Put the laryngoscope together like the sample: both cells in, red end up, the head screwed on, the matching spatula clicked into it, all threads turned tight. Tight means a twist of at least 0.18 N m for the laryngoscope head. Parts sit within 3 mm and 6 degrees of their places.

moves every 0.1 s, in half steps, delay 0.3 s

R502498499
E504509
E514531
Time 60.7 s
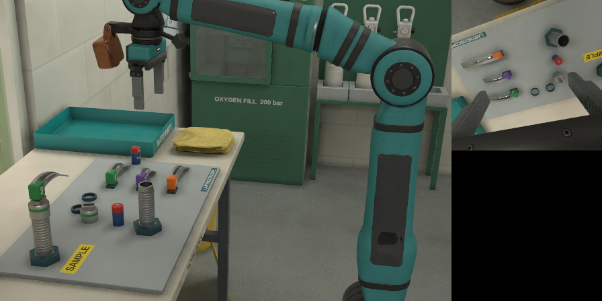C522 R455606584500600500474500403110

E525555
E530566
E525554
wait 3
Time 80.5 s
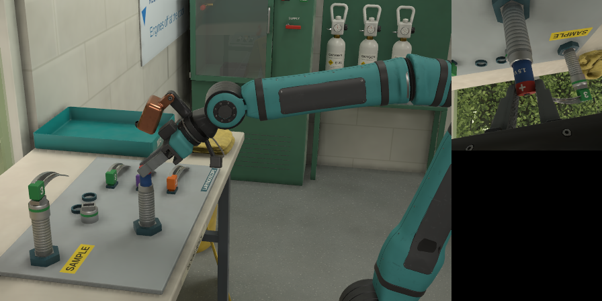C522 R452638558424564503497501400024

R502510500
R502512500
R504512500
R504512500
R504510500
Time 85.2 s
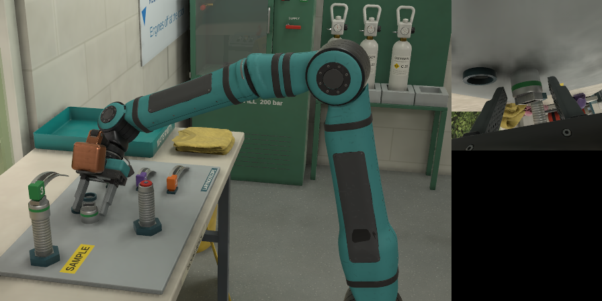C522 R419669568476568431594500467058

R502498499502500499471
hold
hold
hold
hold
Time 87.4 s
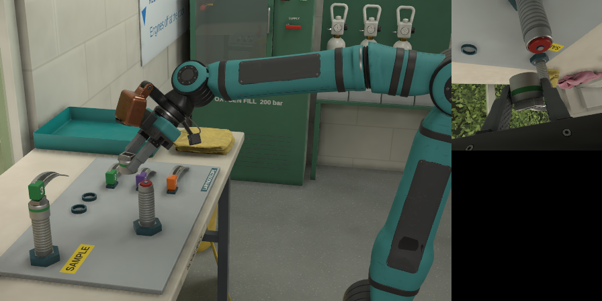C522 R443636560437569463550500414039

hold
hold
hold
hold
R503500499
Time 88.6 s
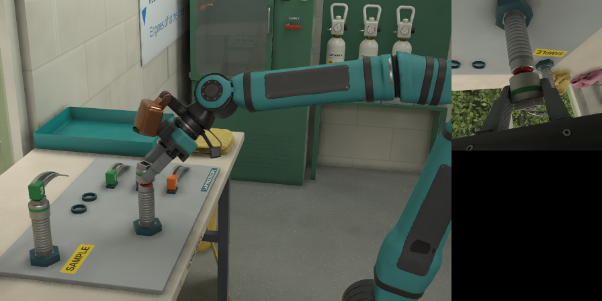C522 R452640558431569476534500406039

R502512501
R502514501
R503512499
hold
R503502499498500499517
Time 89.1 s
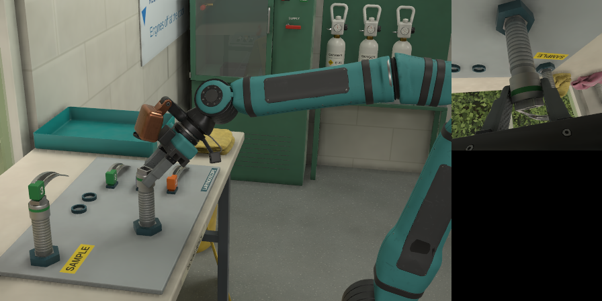C522 R452643558431568476534500406039

hold
hold
hold
hold
hold
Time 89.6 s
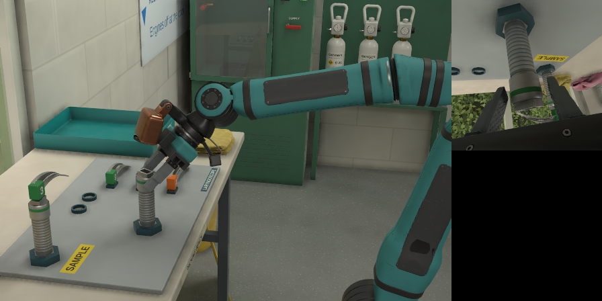C522 R452645558431568475534499406056

R503498499507500487500
R504500499512500472500
R504500501515500459500
R504502501517500453500
R506500502517500453500
R506500502519500454500
R508498503519500454500
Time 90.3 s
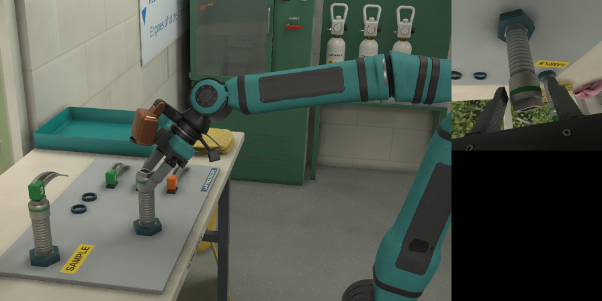C522 R453645557439576478534500406056

R505498504519500452500
R506496502517500451500
R506496502518500451500
R506498502517500451500
R506498502516500455500
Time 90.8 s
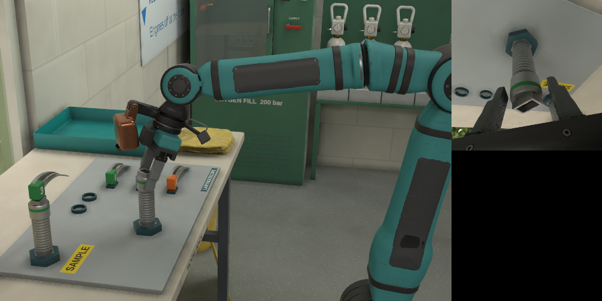C522 R453645558463592487534500406056

R506498502512500466500
hold
hold
hold
hold
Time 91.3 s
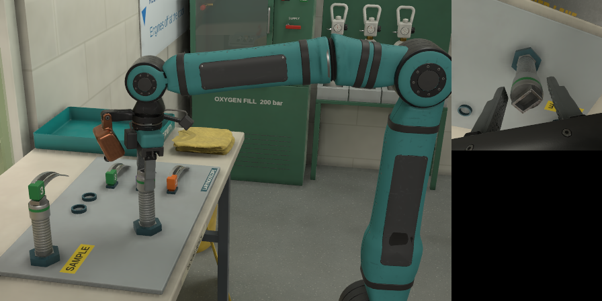C522 R454645558494600498534500406056

R500498500500500500473
hold
hold
hold
hold
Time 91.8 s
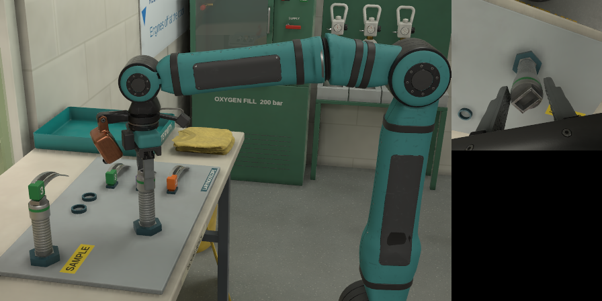C522 R454645558500600500534500406039

hold
R503498499500542500500
R503498499500586500500
R502498501502622501500
R502500500502638500500
R502500500500642500500
R502500500500642500500
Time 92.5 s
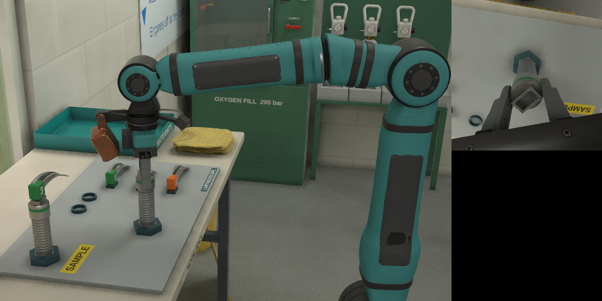C522 R454645558500600500510500401039

R502500499500642500500
R503500501500642500500
R503500500500644500500
R503500500500644500500
R503500499501644498500
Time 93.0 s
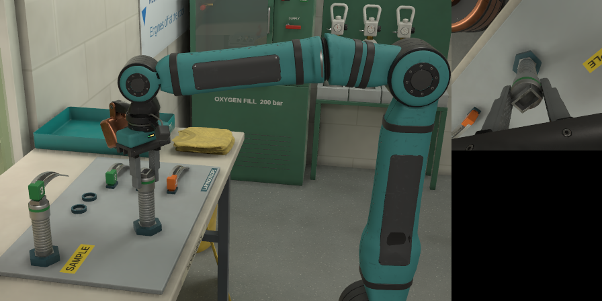C522 R454645558500600500426500433039

R502500499500644498500
R502500500500644498500
R502500500500644500500
R502500499500642500500
R502500499500640500500
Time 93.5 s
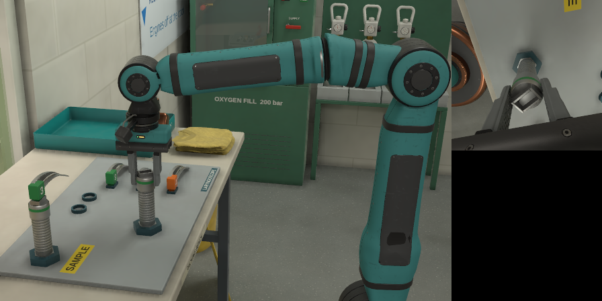C522 R454645558500600500403500522039

R502500499500624500500
R503500500500602500500
R503500499498566499500
R502500501498536499500
hold
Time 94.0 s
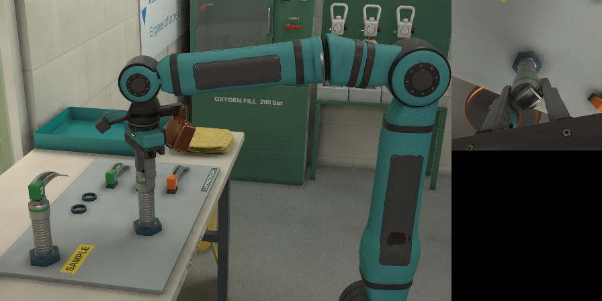C522 R454645558500600500458500591039

hold
hold
hold
R502500498500500500510
R502500498500500500509
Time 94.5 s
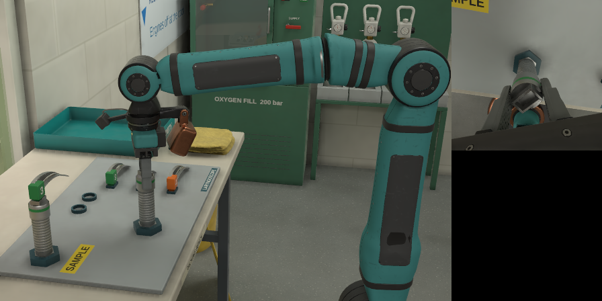C522 R454645558500600500480500598039

hold
hold
R502498500500492500500
R502498500500456500500
R502498500500412500500
R502498500500378500500
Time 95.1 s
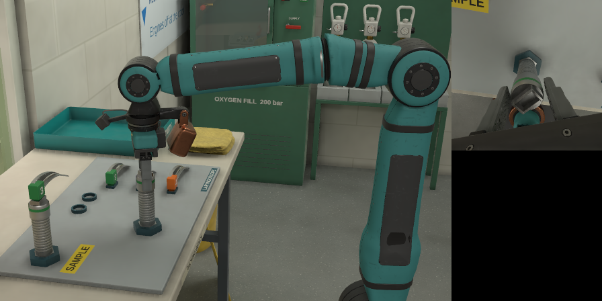C522 R454646558500600500480500598048

R502496501500360500500
R502498501500354500500
R503498500500352500500
R503498500500352500500
R503498501498354501500
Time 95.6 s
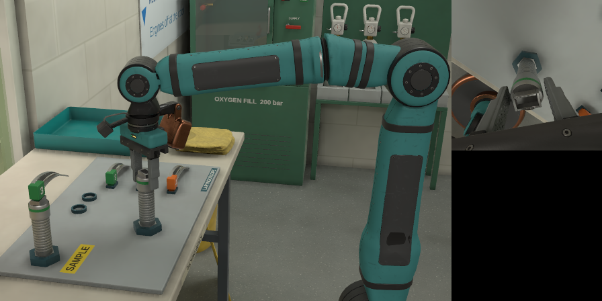C522 R454646558501600500433501574048

R502496500498354500500
R502498500500354500500
R502498500500352502500
R502498501499352502500
R502498501499352502500
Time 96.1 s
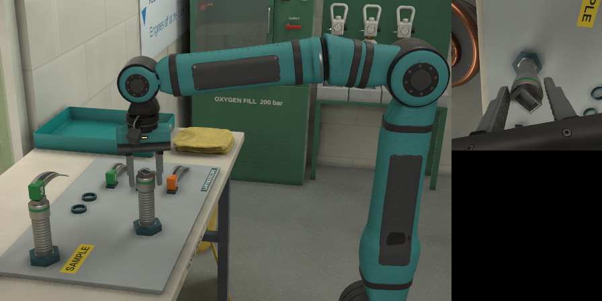C522 R454646558501600500403501476048

R503498500500352500500
R503498500500352500500
R502498499500352500500
R502496500498354500500
R502498500498354500500
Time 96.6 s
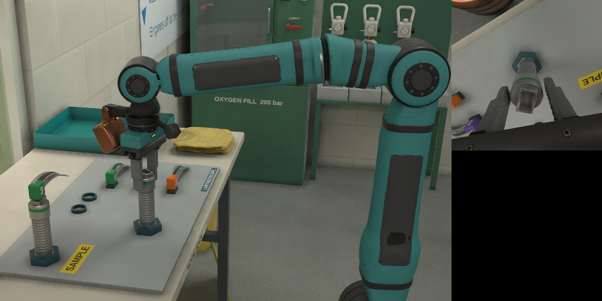C522 R454646558500600501458501409048

R502498500500354500500
R502498501500352500500
R502498501500352500500
R503498500500352500500
R503498500498352501500
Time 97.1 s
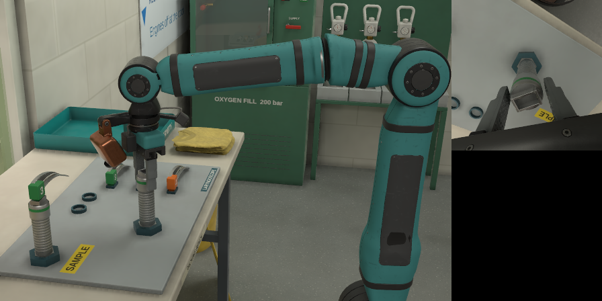C522 R454646558500600501560501420048

R502498499498352501500
R502496500500352500500
R502498500500354500500
R502498500500354500500
R502498501500356500500
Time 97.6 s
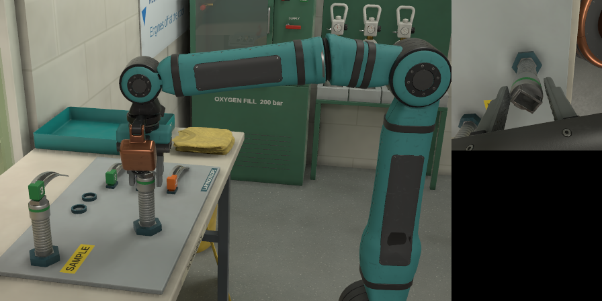C522 R454646558499600500600501507048

R502498501500372500500
R503498500500396500500
R503498500500432500500
hold
hold
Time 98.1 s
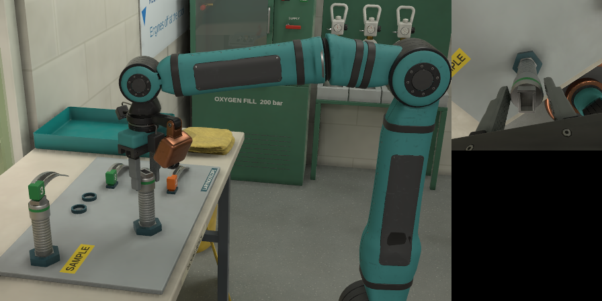C522 R454646558499600499554501584048

hold
hold
R502498499500500500481
hold
hold
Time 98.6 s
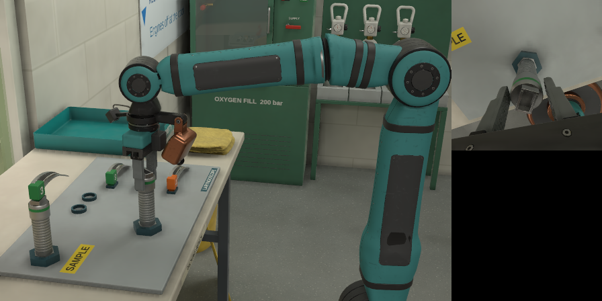C522 R454646558500600499534501594048

hold
R502498499500506500500
R502498499500544500500
R502498499500586500500
R503498501500622500500
R503498501500638500500
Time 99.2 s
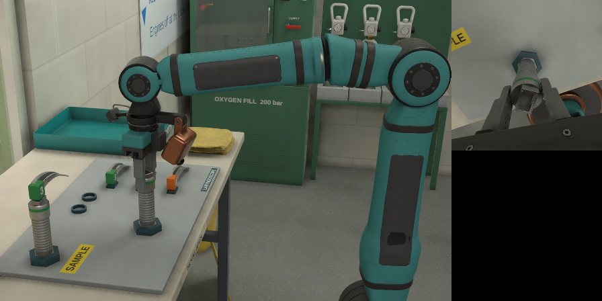C522 R454646558500600499534501594039

R501498502500644500500
R502498501500646500500
R502498501500648500500
R502498501500648500500
R502498500500648500500
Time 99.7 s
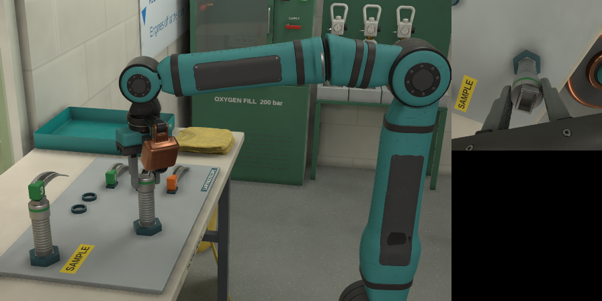C522 R454646558499600500592501540039

R502498500500648500500
R502498499500648500500
R503498501500648500500
R503498500500646500500
R503498500500646500500
